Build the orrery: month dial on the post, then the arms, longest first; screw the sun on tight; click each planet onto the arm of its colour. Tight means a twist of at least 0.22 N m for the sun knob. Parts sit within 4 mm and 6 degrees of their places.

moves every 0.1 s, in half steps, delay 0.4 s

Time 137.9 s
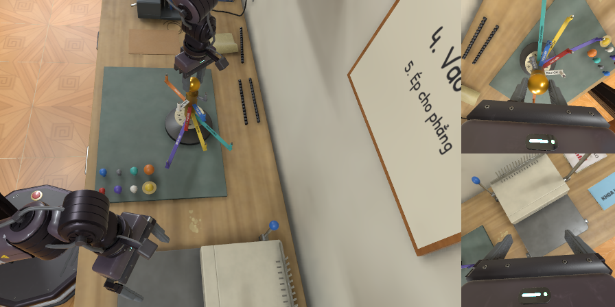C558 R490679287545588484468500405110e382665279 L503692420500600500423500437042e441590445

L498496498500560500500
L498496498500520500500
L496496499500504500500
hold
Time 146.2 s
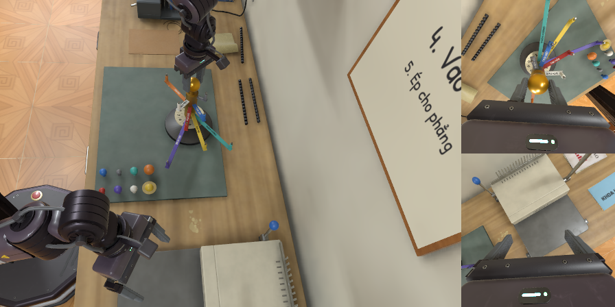C558 R490679287545588484468500405110e382665279 L503692420500600500426500433042e440590446

L496496499500580500500
L496496499500538500500
hold
hold
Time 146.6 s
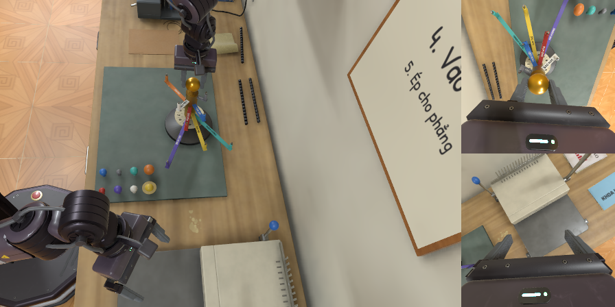C558 R490679287545588484468500405110e382665279 L503692420500600500400500506042e440590446

L496496499500500500513
hold
hold
hold
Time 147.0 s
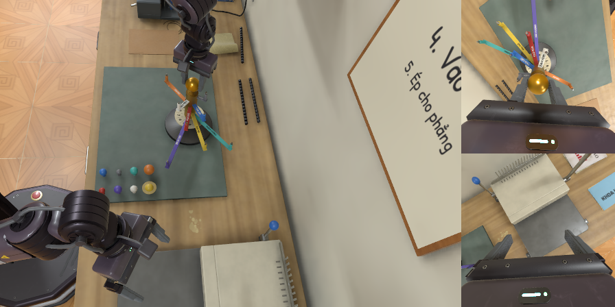C558 R490679287545588484468500405110e382665279 L503692420500600500409500542042e441588445

hold
hold
L498498498500496500500
L498500498500484500500
L498500498502466500500
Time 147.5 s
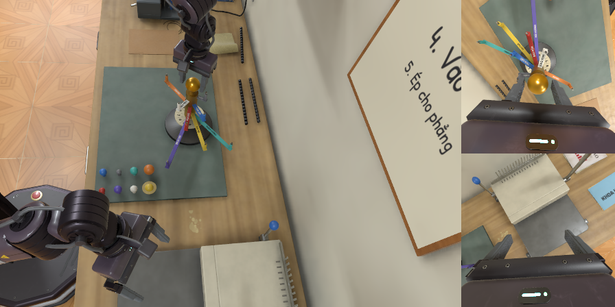C558 R490679287545588484468500405110e382665279 L503692420500600500409500542055e441588445

L496498499502436500500
L496498499500410500500
L496498501500400500500
L496498499500398500500
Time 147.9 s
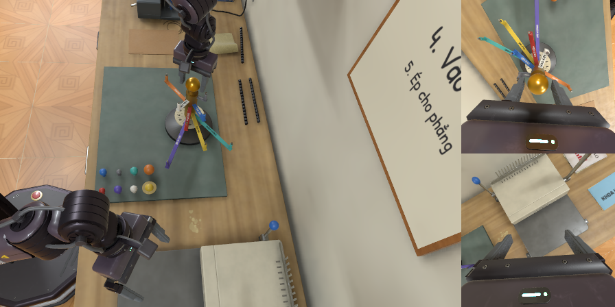C558 R490679287545588484468500405110e382665279 L503692420500600500406500533055e441589445

L498498498500398498500
L498498498500398498500
L496498499500396500500
L498498498500398500500
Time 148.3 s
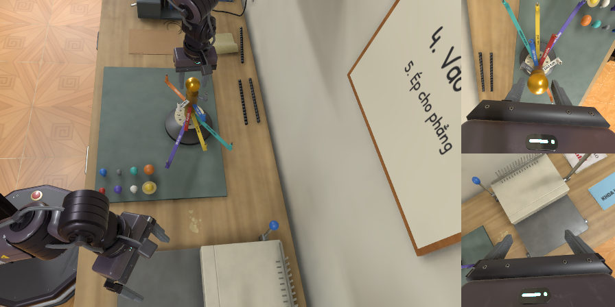C558 R490679287545588484468500405110e382665279 L503692420500600500406500467055e440592446

L498498498500398500500e507508495
L495498497500398500500
L497496496502398500500
L496498499502398500500
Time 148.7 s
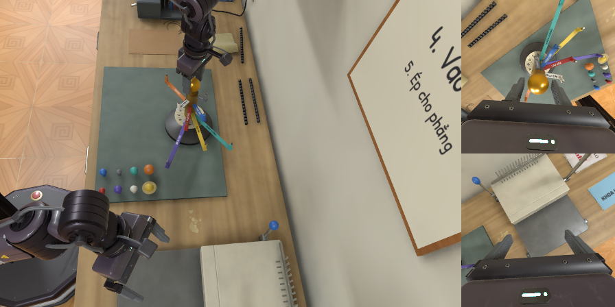C558 R490679287545588484468500405110e382665279 L503692420500600500458500409055e439596448

L496498499500398500500
L496498499500398500500e503502493
L498498498500396500500
L498496498500396500500e509496491
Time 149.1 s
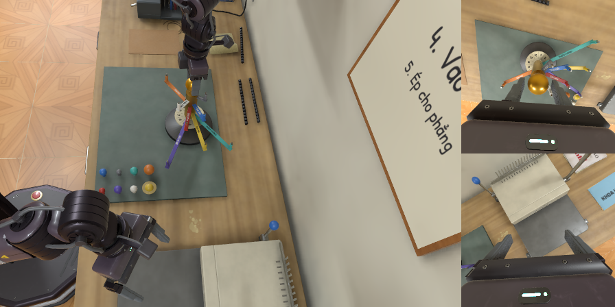C558 R490679287545588484468500405110e382665279 L503692420500600500534500406055e439598448

L496498499500398500500
L498496498500398500500e505506493
L496498501500396500500e507496493
L498498498500398500500
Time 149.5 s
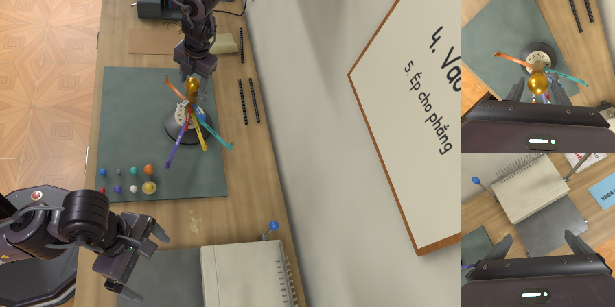C558 R490679287545588484468500405110e382665279 L503692420500600500591500459055e439600448

L497496496500398500500
L496498499502398500500e503502493
L496498499502398500500
L498496498500398500500e507496491
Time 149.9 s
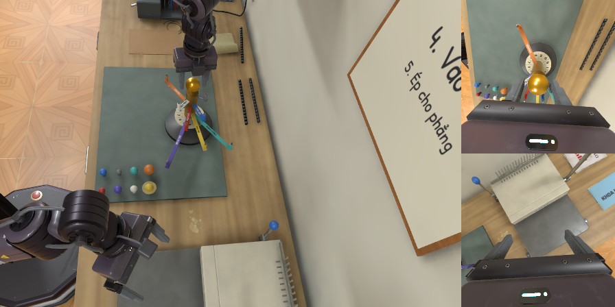C558 R490679287545588484468500405110e382665279 L503692420500600500593500535055e439599448

L496498499500396500500
L498498498500404498500e503502495
L496500499500442500500
L496496499500480500500
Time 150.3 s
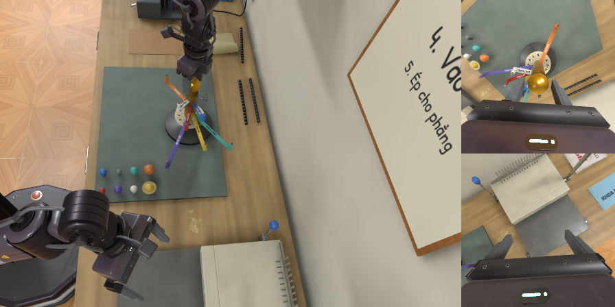C558 R490679287545588484468500405110e382665279 L503692420500600500541500591055e439600448

hold
L498498498500500500475
L498498498
hold
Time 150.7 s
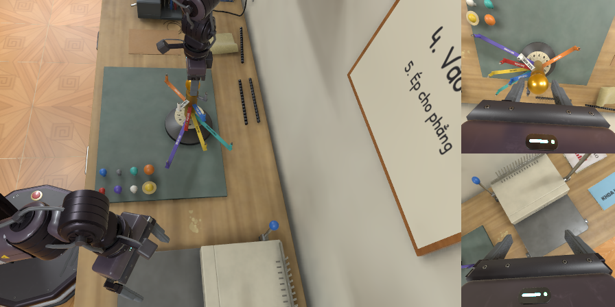C558 R490679287545588484468500405110e382665279 L503692420500600500486500599055e439600448

hold
hold
hold
L496498499500508500500
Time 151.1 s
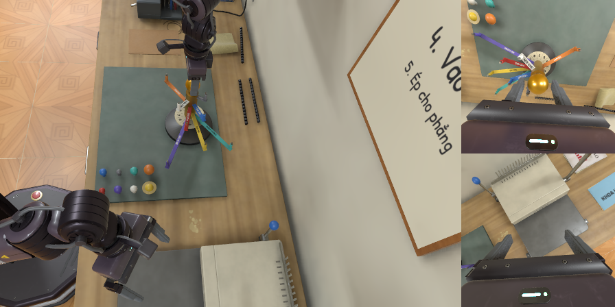C558 R490679287545588484468500405110e382665279 L503692420500600500485500599052e439600448

L496498499500544500500
L496498499500582500500
L496498499500598500500
L496498499500600500500
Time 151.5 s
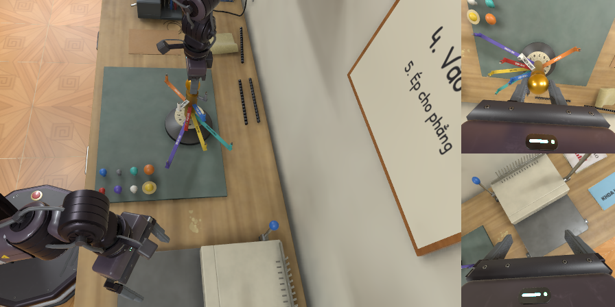C558 R490679287545588484468500405110e382665279 L503692420500600500486500599042e439600448

L496498499500600500500e509486491
L496498499500602500500
L496496499500602500500
L496496499500600500500
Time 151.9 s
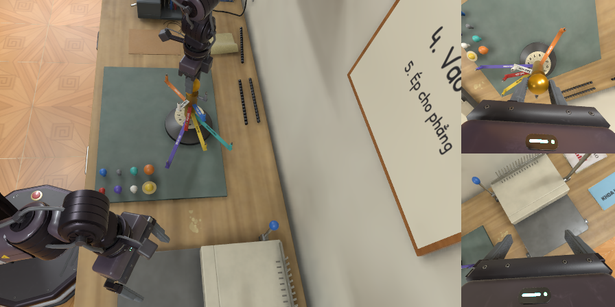C558 R490679287545588484468500405110e382665279 L503692420500600500546500589042e439598448

L496496499500600500500e508482487
L496496499500602500500
L496496499500600500500
L496496499500600500500
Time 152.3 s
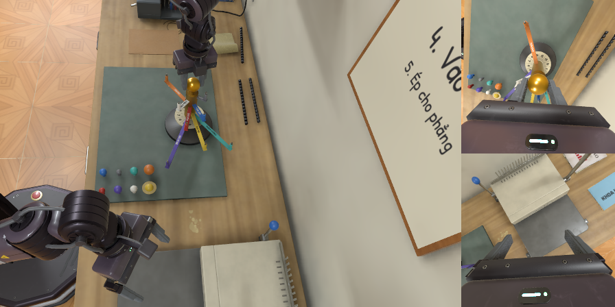C558 R490679287545588484468500405110e382665279 L503692420500600500595500532042e439596448

L496496499500602500500
L496496499500602500500
L496496499500600500500e507502491
L496496499502600500500
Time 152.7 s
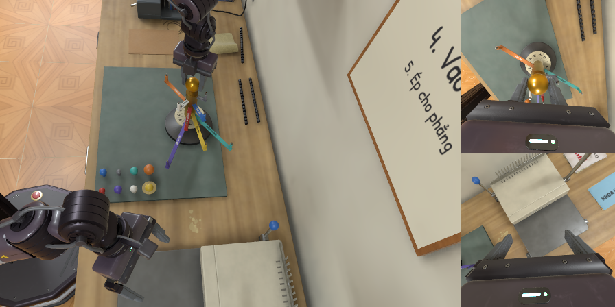C558 R490679287545588484468500405110e382665279 L503692420500600500590500456042e440592447

L496496499502600500500e507502491
L496496499500600500500
L496496499500602500500e507502491
L496496499502602500500e505508495
